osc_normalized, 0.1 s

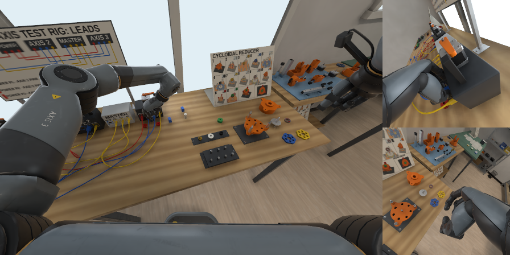R 417 -400 285, -1 25 -97, 41 -88 -23, 6, tips 17 30 107, 25 62 109, 6 44 75, -13 40 66. L 614 213 51, 4 8 -100, 32 -95 -7, 10, tips 16 -32 123, 24 -58 124, 6 -58 124, -14 -43 56. Base. Camera 123 0 556, 63 1 -78, 1 -100 0

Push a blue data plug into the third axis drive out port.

[0.000, 0.000, 0.000, 0.000, 0.000, 0.000, 0.88, 0.000, 0.000, 0.000, 0.000, 0.000, 0.000, 0.000, 0.000, 0.000, 0.000, 0.000, 0.000, 0.013, 0.005, -0.006, 0.000, 0.000, 0.000, 0.99, 0.000, 0.000, 0.000, 0.000, 0.000, 0.000, 0.000, 0.000, 0.000, 0.000, 0.000, 0.000, 0.000, 0.000, 0.000]
